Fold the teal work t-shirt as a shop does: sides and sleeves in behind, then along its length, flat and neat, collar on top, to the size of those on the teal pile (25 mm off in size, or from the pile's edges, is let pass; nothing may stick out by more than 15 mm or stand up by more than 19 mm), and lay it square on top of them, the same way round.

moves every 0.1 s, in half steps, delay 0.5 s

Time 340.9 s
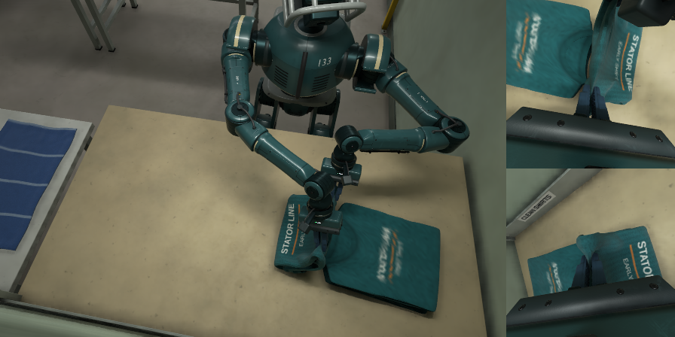C562 R551742314514585449409531527007e491698396 L563743354497592462404509528006e638700385

R469500501500504500500 L473500502500504500500 B500507507
R467498503500504500500 L469500501 B500508508
R461500502500504500500 L467500503500504500500 B500510509
R457500504500504500500 L465498503 B500511510
R455500503500504500500 L461500502500504500500 B500511511
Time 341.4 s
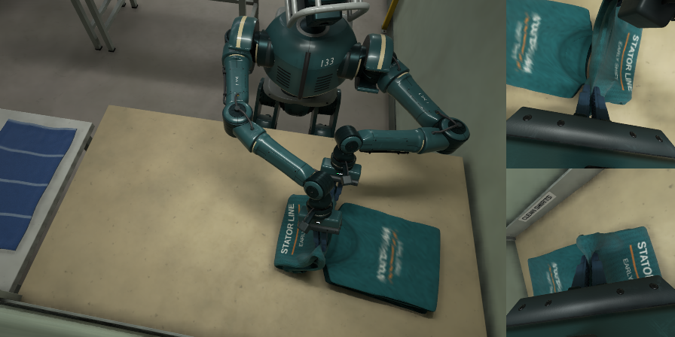C562 R551742314514584448409531526007e489698395 L563743354497592462404509528006e638701384

R449500504500506500500 L455500501500506500500 B500512512
R445500504500506500500 L453500503 B500513513
R445500504500504500500 L453498505500504500500 B500514513
R443500505500506500500 L449498504498506502500 B500514514
R438500507500506498500 L445500504498506502500 B500515514
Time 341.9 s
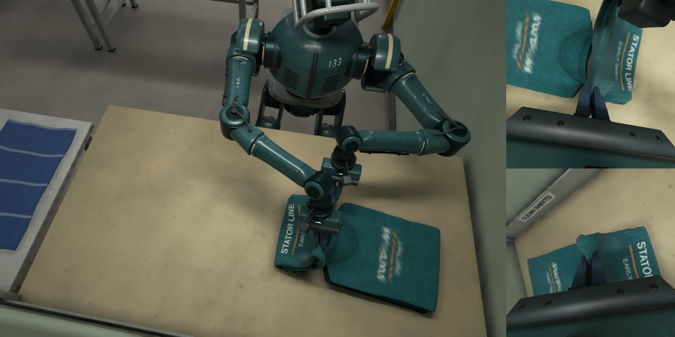C562 R551742314514585448409531527007e487698393 L563743354498593462404509528006e638701382

R437500504500506500500 L445500504500506500500 B500515515
R435500504500506500500 L443500501500506500500e450492484 B500516516
R434500506498506500500e447492516 L443498503500506500500 B500516516
R432500506498506500500 L443498505500506500500 B500517516
R430500508500506500500 L441498505500508500500 B500517516
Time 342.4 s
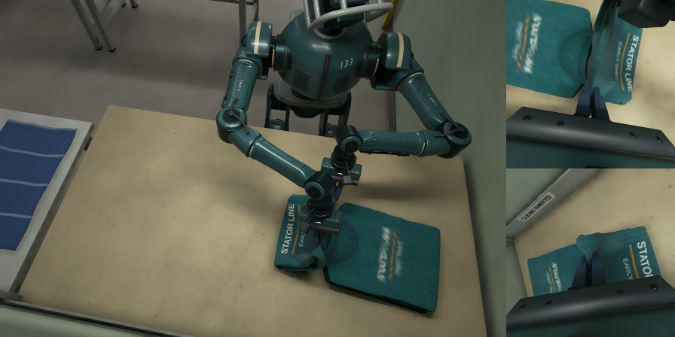C562 R551742314513585449409531527007e485698390 L563743354497592462404509528006e639701381

R432500506502506500500 L439498503500508502500 B500517516
R432502506500508500500 L441500503500506500500 B499517516
R430502506500508500500 L441500503498506500500 B499517517
R430500506500506500500 L441500505498506500500 B500517517
R432500506500506500500 L441500505500506500500 B500516516
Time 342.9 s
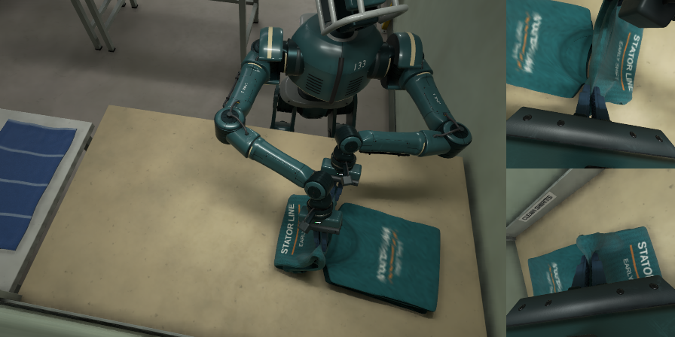C562 R551742314514584448409531526007e483697389 L563743354498593462404509528006e639700380

R434500506500506500500 L443500503500506500500 B500516515
R436498506500506500500 L445498504500506502500 B500516515
R439500505500506500500 L447498504500506502500 B500515515
R441502505500506500500 L449500502498506500500 B500515514
R443500505498506500500e462496525 L449500502498506500500 B500514514
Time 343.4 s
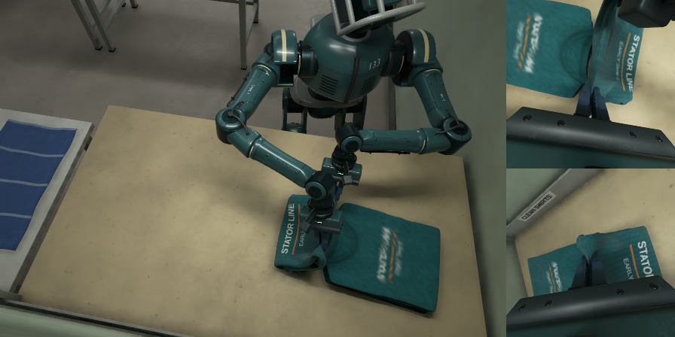C562 R551742314514585448409531526007e484697389 L563744354498592462404509528006e639700383

R445498504498506500500 L453498503500506500500 B500513513
R449500504500506500500 L455500503500506500500 B500512512
R451504505 L457502504500504500500 B500512511
R455500503500504498500 L461498502500504500500 B500511511
R461498504500504498500 L467498503 B500510510
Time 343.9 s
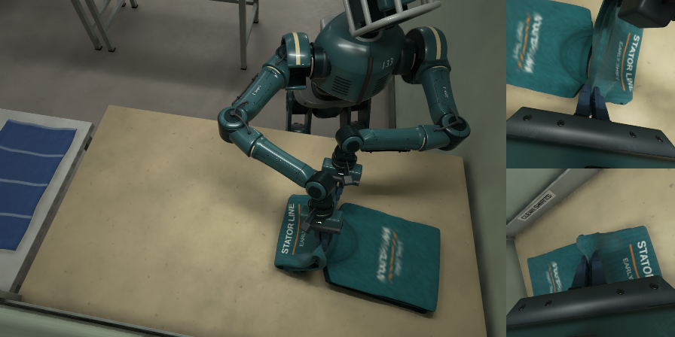C562 R551743314514585449409531527007e486698391 L563744354498592462404509528006e639699386

R465500503500504500500 L469500501498504500500 B500509509
R467500501 L471500502 B500508508
R471500502500502500500 L476498500500502502500 B500507506
R477500503 L480498501 B500506505
R482500501498502500500 L486500502500502500500 B500505504
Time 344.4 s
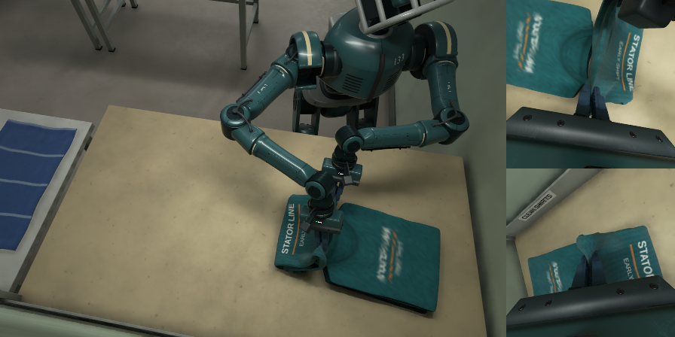C562 R552742314514585449409531526007e487698393 L564743354498593462404509528006e638698390

R488500500 L490500500 B500503504
R492500499500502500500 L494500501 B500502502
L496500501
R498500500
hold
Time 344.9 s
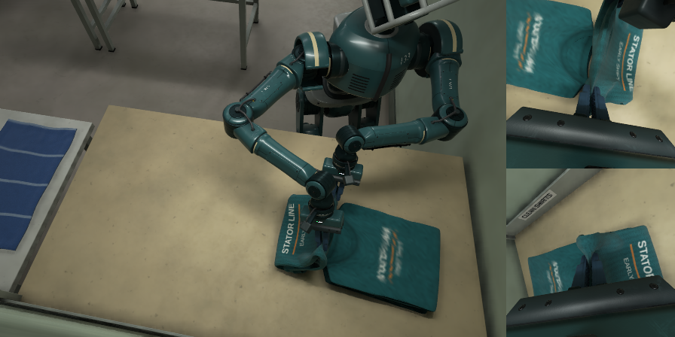C562 R552742314514585449409531526007e489698394 L564743354497592462404508528006e638697393

hold
hold
R504502499500500502500 L504504499
R507506497501500504500 L507506497500500502500
R513512496503500507500 L513510496501500504500
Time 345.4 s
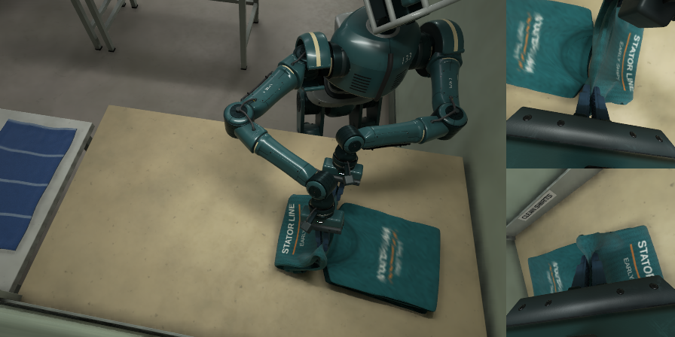C562 R552742314514585449409531527007e490698395 L564744354497592462404509528006e638697394

R517514495503500509500 L517514496501500504500
R519516493502500510500 L521516495501500504500
R523518493504500513500 L521518493501500506500
R524518491506500513500 L524518491503500507500
R526518492506500513500 L526518492503500507500
R526516492504500513500 L526514492501500506500
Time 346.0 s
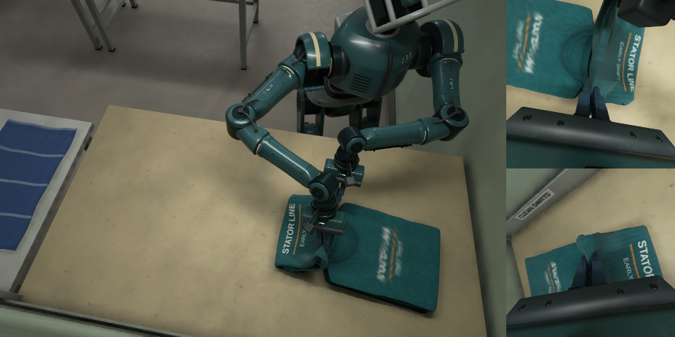C562 R553744313511586450408528527007e492698393 L565745353496592462404507528006e640698393

R526516492504500513500 L525514494501500506500
R526514492504500515500 L525514494503500507500
R526514492504500515500 L526514492505500507500
R526512492506500515500 L528512492505500509500
R525512494506500515500 L527512494503500509500
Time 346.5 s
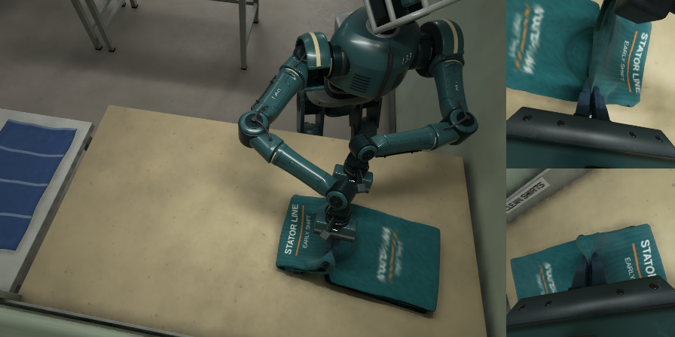C562 R559749311501589454405516528007e501699386 L572750351491593464404501528006e648702392

R528510492504500513500 L528510492503500507500
R528508492504500513500 L528508492503500507500
R529508492504500511500 L528508492503500505500
R529508492503500509500 L529508492501500504500
R530508490 L529506492
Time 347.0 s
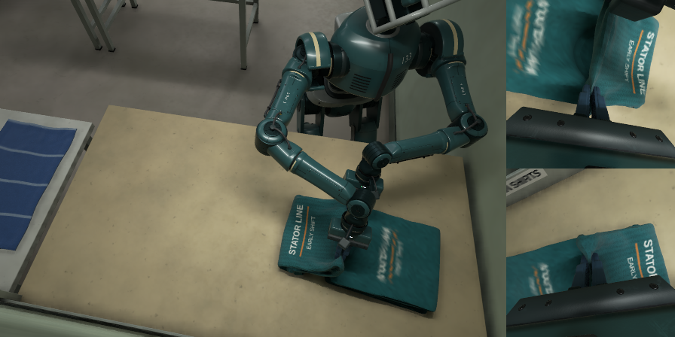C562 R566752309489590458404502528007e513699380 L579754349485593467404494528006e658706392

R530506490499498504500 L530504490502500502500
R528504492501498506500 L528504492502500502500
R523502493 L525502494
R517500495499500504500 L519502495
R511500496500500502500 L512500498
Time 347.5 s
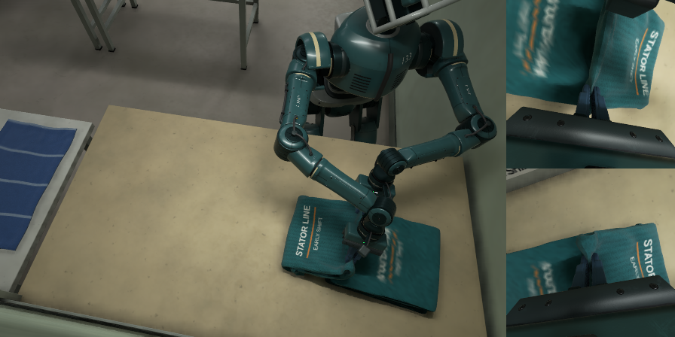C562 R574755307480590462405490528007e527699376 L586756347479593469405488528006e666709393

R507500497 L506500499
hold
hold
L500500500500500502500
hold
